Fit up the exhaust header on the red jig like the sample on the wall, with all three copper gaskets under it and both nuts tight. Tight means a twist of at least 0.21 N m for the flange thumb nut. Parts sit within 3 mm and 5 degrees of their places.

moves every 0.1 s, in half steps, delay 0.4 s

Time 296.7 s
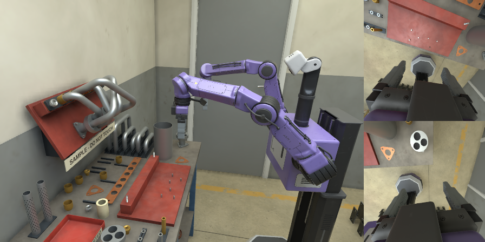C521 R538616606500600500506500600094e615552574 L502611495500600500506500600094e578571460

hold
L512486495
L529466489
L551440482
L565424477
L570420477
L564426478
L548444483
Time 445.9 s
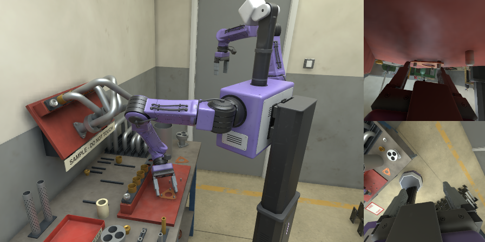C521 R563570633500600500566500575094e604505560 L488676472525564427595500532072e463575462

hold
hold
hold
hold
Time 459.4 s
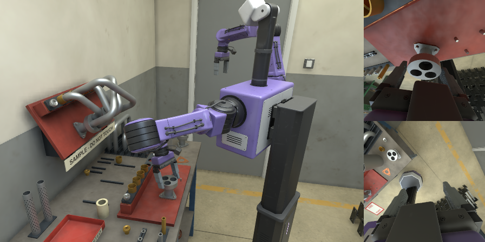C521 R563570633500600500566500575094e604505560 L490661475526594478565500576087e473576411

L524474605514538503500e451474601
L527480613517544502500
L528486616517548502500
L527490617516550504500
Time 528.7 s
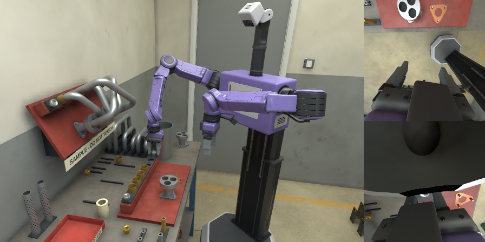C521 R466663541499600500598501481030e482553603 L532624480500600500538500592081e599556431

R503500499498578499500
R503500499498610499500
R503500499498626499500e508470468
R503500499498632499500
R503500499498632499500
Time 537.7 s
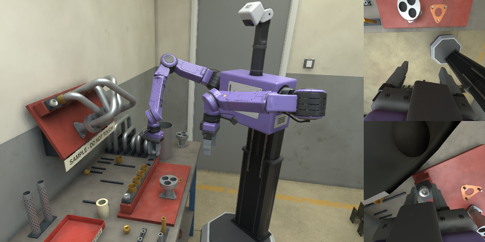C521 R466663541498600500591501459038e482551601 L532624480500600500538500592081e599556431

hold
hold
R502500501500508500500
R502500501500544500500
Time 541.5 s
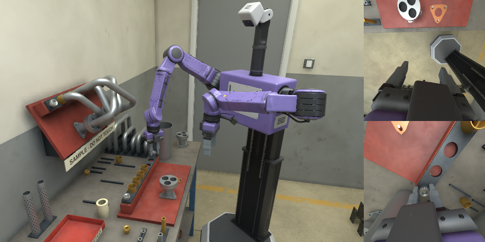C521 R466663541499600499414499449027e490537580 L532624480500600500538500592081e599556431

hold
R500500500500480500500
R500500500502442501500
R500500500502408501500
R500500500502384501500e476526551
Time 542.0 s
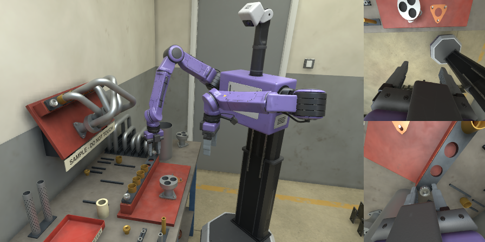C521 R466663541499600499414499448038e490537580 L532624480500600500538500592081e599556431

R500500500501376503500
R498500499499372502500
R498500499499372502500
R500500500502372501500
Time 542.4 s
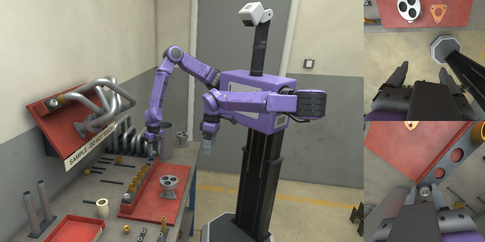C521 R466663541499600500429499430038e489538582 L532624480500600500538500592081e599556431

R500498500502372501500
R500498500502372501500
R500500500502372501500e487536545
R500500500501372503500
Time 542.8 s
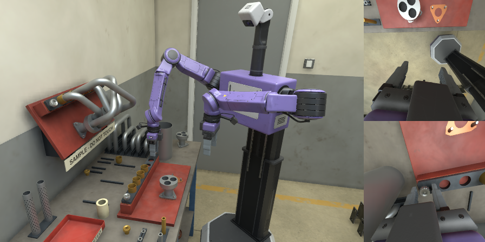C521 R466663541499600499489499401038e485543591 L532624480500600500538500592081e599556431

R500500500499394502500
R500500500500430500500
R500500500
hold
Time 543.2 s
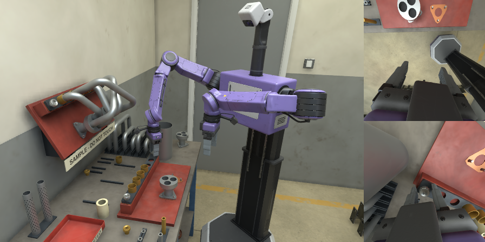C521 R466663541499600500548500412038e483548597 L532624480500600500538500592081e599556431

R500500500500496500476
hold
hold
hold
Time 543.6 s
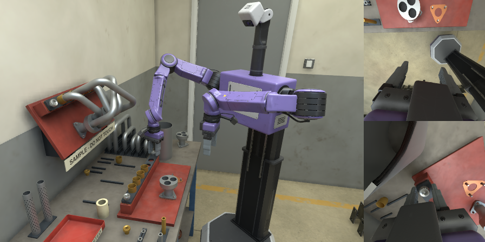C521 R466663541499600500586501449038e482551601 L532624480500600500538500592081e599556431

R501500498500510500500
R501500498500526500500
R501500498498540499500
R501500498498550499500
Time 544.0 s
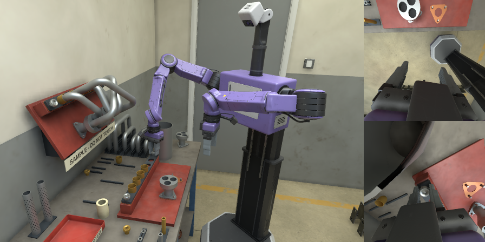C521 R466663541499600500588501452027e482551602 L532624480500600500538500592081e599556431

R501500498498554499500
R501500498498556499500
R501500498498556499500e503490490
R500500500498556499500
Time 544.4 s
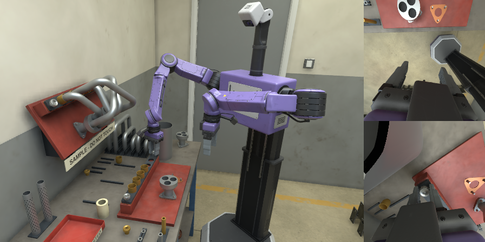C521 R466663541499600500581501441027e482551601 L532624481500600500538500592081e599556431

R500500500498550499500
R500500500500496500500
hold
hold
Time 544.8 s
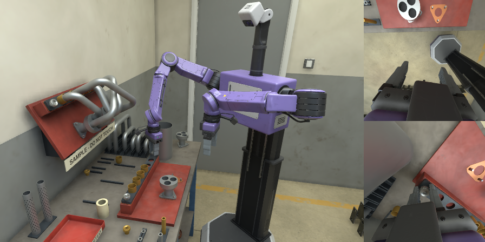C521 R466663541499600500560501420027e483548598 L532624480500600500538500592081e599556431

hold
hold
R500500500500514500500
R500500500500530500500
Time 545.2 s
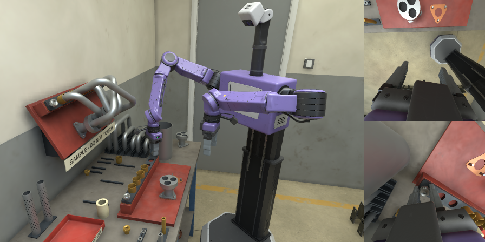C521 R466663541499600500556500417027e483548598 L532624480500600500538500592081e599556431

R500500500500532500500
hold
hold
hold
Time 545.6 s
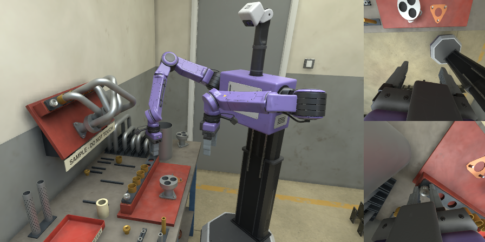C521 R466663541499600500556500417027e483548598 L532624480500600500538500592081e599556431

hold
hold
hold
hold
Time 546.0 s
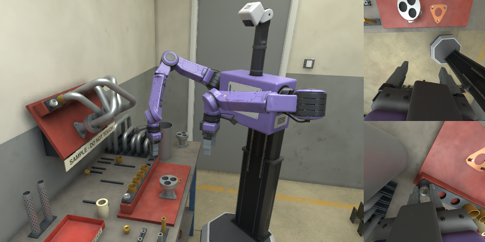C521 R466663541499600500547500412027e483547597 L532624480500600500538500592081e599556431

R502500501
hold
hold
R501500503500518500500
R501500503500534500500
R502500501500534500500
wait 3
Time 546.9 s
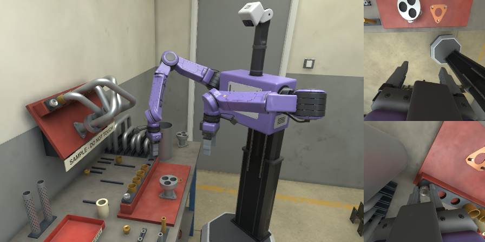C521 R466663541499600500545500411027e483547597 L532624480500600500538500592081e599556431

R499500502
hold
hold
R499500502500518500500
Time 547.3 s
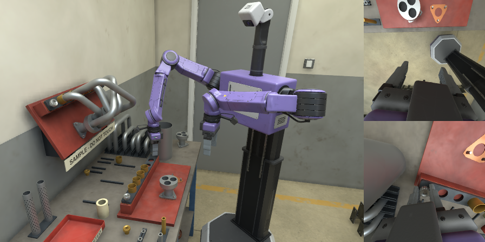C521 R466663541499600500532500405027e484546595 L533624480500600500538500592081e599556431

R499500502500532500500
R499500502500532500500
hold
R499500502500512500500
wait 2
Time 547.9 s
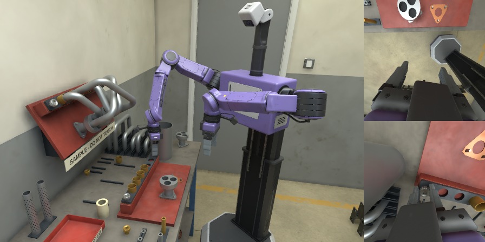C521 R466663541499600500526500403027e484545595 L533624480500600500538500592081e599556431

hold
R499500502500504500514
R499500502500504500512
hold
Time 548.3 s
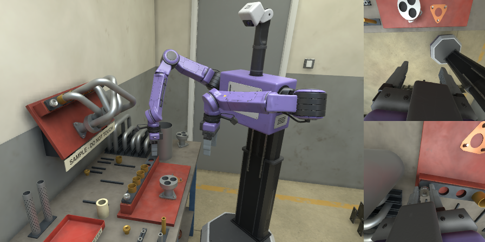C521 R466663541499600500518500402026e484545594 L533624480500600500538500592081e599556431

hold
hold
hold
Re494514519
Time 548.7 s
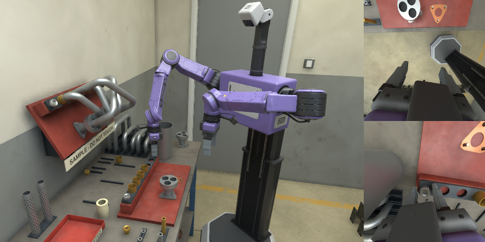C521 R466663541499600500516500401038e484544594 L532624480500600500538500592081e599556431

Re486536542
R502500501e480558565
R500500500e481572572
Re484580574
Re489584569
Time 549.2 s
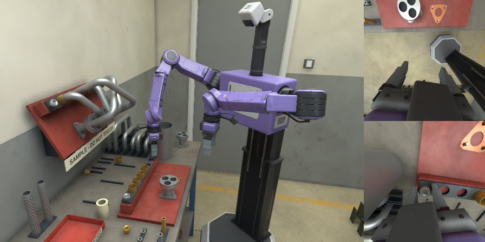C521 R466663541499600500516500401038e484545594 L532624480500600500538500592081e599556431

Re494584561
Re499582556
Re502580549
Re505576541
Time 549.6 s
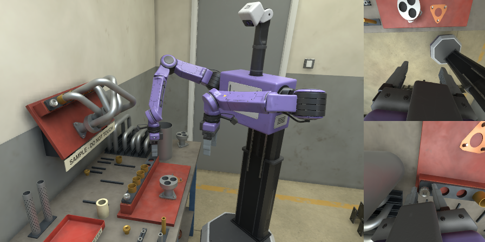C521 R466663541499600500516500401038e481554604 L532624480500600500538500592081e599556431

Re507572536 Le500500500
Re510570531
Re510558524
R499500502
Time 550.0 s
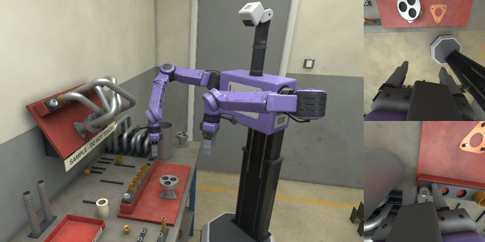C521 R466663541499600500516500401038e481567613 L532624480500600500538500592081e599556431

hold
hold
hold
hold
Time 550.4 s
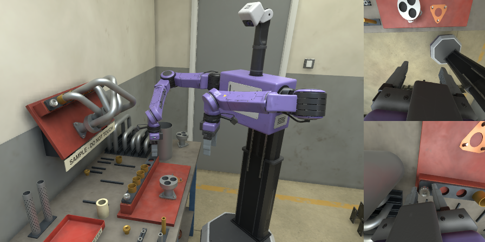C521 R466663541499600500516500401038e482578618 L532623480500600500538500592081e599556431

R500480500
R500456500
R499424502498498499500
R500398504496496500500
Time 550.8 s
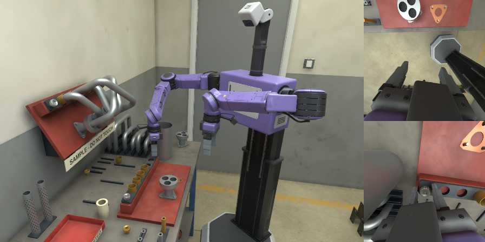C521 R466663541499600500516500401038e482580619 L532624480500600500538500592081e599556431

R499378511490490497500
R500368521486486497500
R499368538480482496500
R500374557473480494520
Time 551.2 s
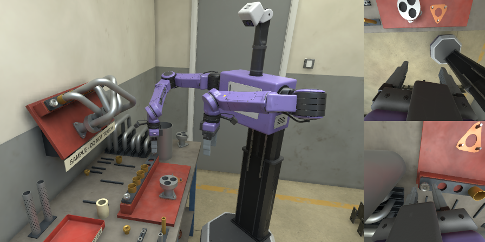C521 R466658541499600499516500401038e483578620 L532624480500600500538500592081e599556431

R502396583471480495500
R503418602470480497500
R509446621471480498500
R512468632476480498500
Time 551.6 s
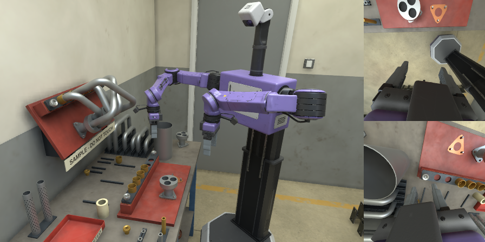C521 R466636545500600491523491403039e487573629 L532624480500600500538500592081e599556431

R519490639482480499500e631526598
R525508642490480501500
R531524643498480504500
R534538642506480506500
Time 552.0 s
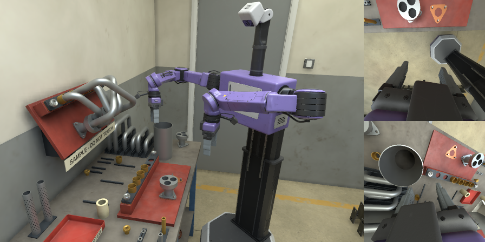C521 R466624558503597477532477408058e500574647 L532624480500600500538500592081e599556431

R537554632514480508500
R536568621521480507500
R534582592526482507500
R526598565527486506500
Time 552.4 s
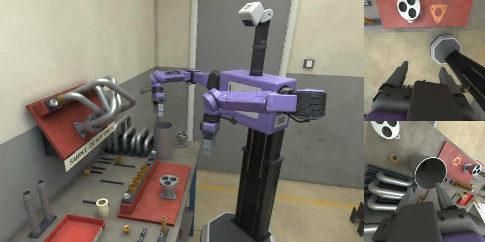C521 R470624583505595470543471415058e520578660 L532624480500600500538500592081e599556431

R519616536528492507500
R511630517528496507500
R508640507527498506500
R504640500522498505500
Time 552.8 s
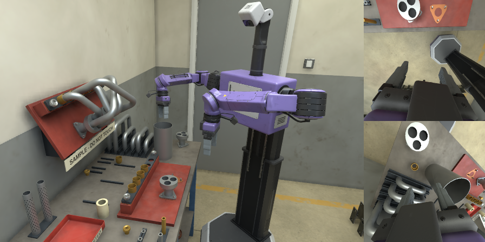C521 R475635600504598480552481417058e536581665 L533623481500600500538500592081e599556431

R504624500516500504500
R502598501
R502562501
hold
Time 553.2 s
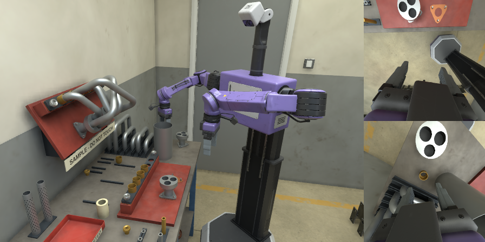C521 R477655603501600495555495417058e535582665 L532624480500600500538500592081e599556431

hold
R500504500
hold
hold
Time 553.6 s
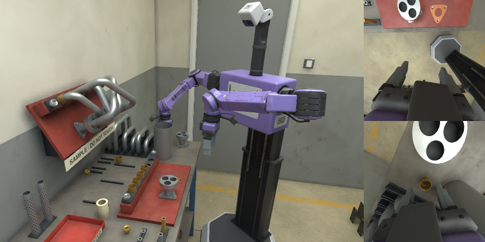C521 R477670603500600500555500416058e527581663 L532624480500600500538500592081e599556431

hold
R502520496
R501538494500498500500
R501554494
R500556496
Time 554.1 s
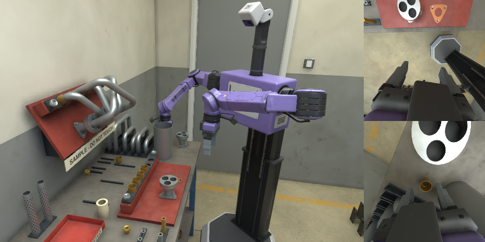C521 R477671604500600500555500416058e526581662 L532624480500600500538500592081e599556431

R501542498
R502524501
R502510501
hold
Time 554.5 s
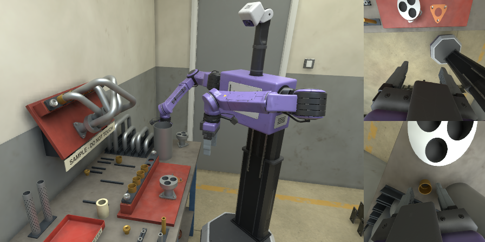C521 R478675603500600500555500417058e523581661 L533624480500600500538500592081e599556431

hold
R500500500500500500460
R500500500500500500460
R500500500500500500460
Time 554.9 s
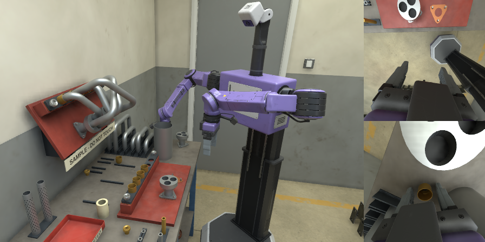C521 R478681603500600500556500417058e520581660 L532624480500600500538500592081e599556431

R500500500500500500466
hold
hold
R500484500
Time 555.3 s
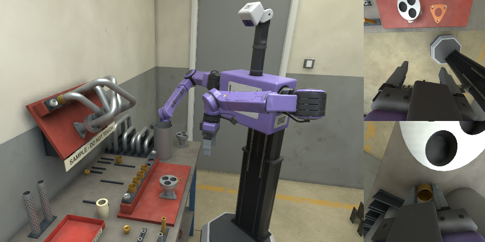C521 R478681603500600500556500417034e520581660 L532624480500600500538500592081e599556431

R499466502
R501436510
R503410520
R501386528498500499500
R500370530
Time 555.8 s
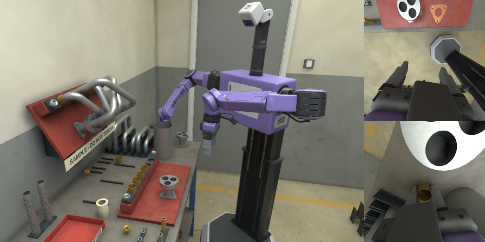C521 R478681603500600500556500417034e520581660 L532624480500600500538500592081e599556431

R496362523496500498500
R492358510
R485360485496500498500
R480364462497500496500
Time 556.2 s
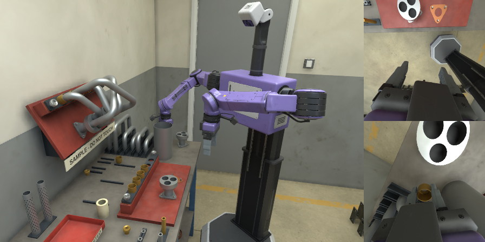C521 R478668605500600499556500417034e529581663 L532624480500600500538500592081e599556431

R473376433497500496500
R470392410496500498500
R468410389496500498500
R468428375
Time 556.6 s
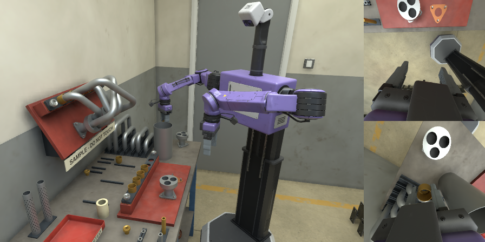C521 R476644606500600497555498417034e537580665 L533624480500600500538500592081e599556431

R471446365
R474464360
R479484356
R484502354
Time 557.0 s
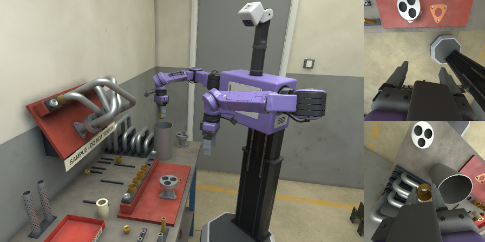C521 R471628593501600496555496417034e525577662 L532624480500600500538500592081e599556431

R491524355501500503500
R497542361
R503560367504500502500
R508574374504500502500
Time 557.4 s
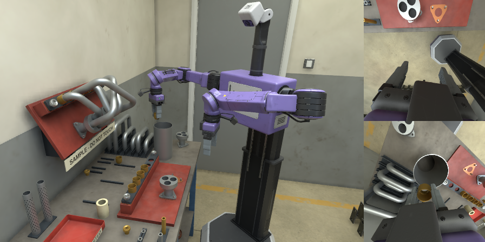C521 R467622572502600496555496417034e505574651 L532624480500600500538500592081e599556431

R512586383
R513598393503500504500
R515610406e467540406
R515618419501500503500e476548411
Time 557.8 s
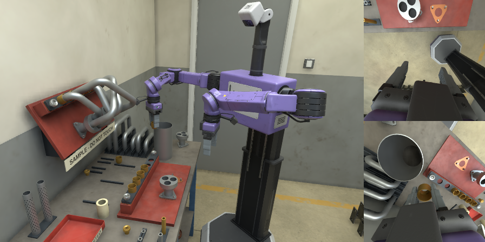C521 R466629550502600498555497417034e490574634 L532624480500600500538500592081e599556431

R512614441e486550430
R510600462e493542450
R505570482499498502500
hold
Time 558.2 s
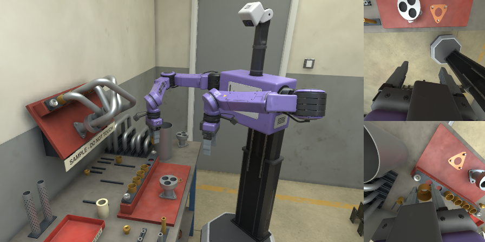C521 R468644533501600500555500417034e482577617 L532624480500600500538500592081e599556431

R501516498
hold
R500502500
hold
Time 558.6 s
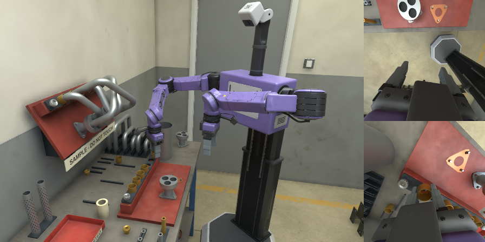C521 R469657527501600500555500417034e480583608 L532624480500600500538500592081e599556431

hold
hold
R499500502
R495500502
R490502501
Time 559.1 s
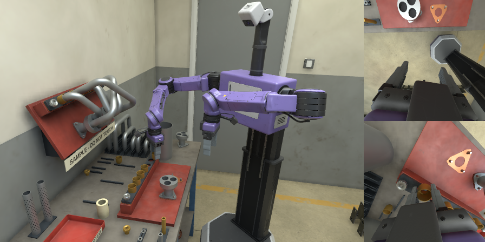C521 R469660527500600500556500417034e480584607 L532624480500600500538500592081e599556431

R487502502
R487504502
R487504502
R487504502
R487502502
R486502504
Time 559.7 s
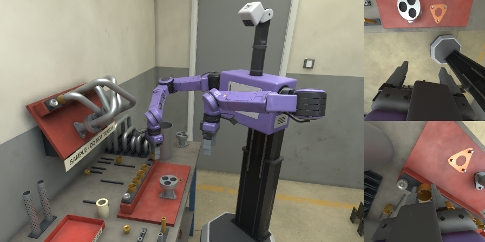C521 R468660527500600500556500417034e480584607 L532624480500600500538500592081e599556431

R486502504
R487504502
R490506501499500502500
R493510501
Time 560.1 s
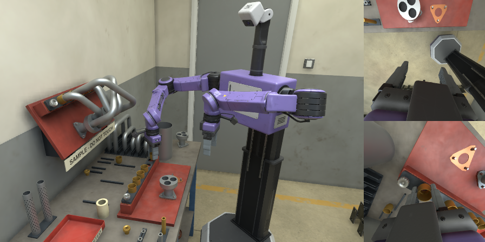C521 R466661527500600500556500417034e480584607 L532624480500600500538500592081e599556431

R495512502
R497512501
R500512500
R500512500
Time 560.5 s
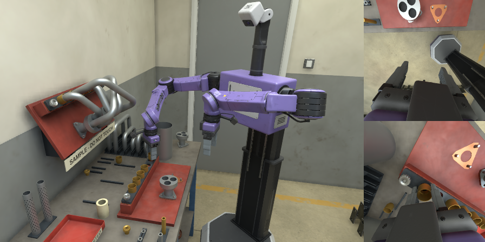C521 R464661528500600500556500417034e480585607 L532624480500600500538500592081e599556431

R500514500
R500512500
hold
R500500500
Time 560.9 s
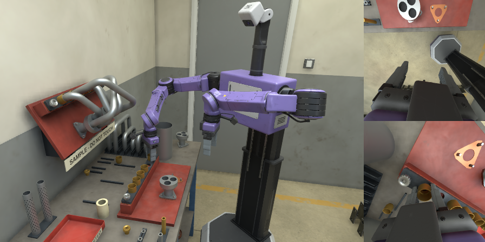C521 R463663528499600500556500417034e480585607 L532624480500600500538500592081e599556431

hold
hold
hold
hold
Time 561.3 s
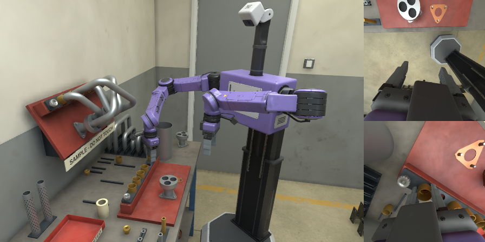C521 R463664528499600500556500417034e480586607 L533623480500600500538500592081e599556431

hold
R502500501500500500514
R502500501500500500509
hold
hold
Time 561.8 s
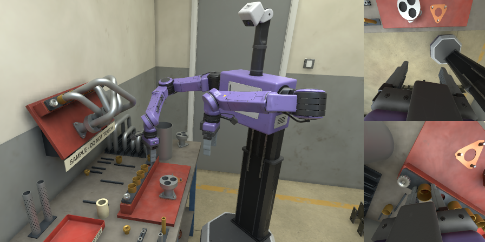C521 R463664528499600500556500417034e480586607 L533624480500600500538500592081e599556431

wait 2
R500474500
R498450499502502501500
R495428502504510505500
R485424506509518509500
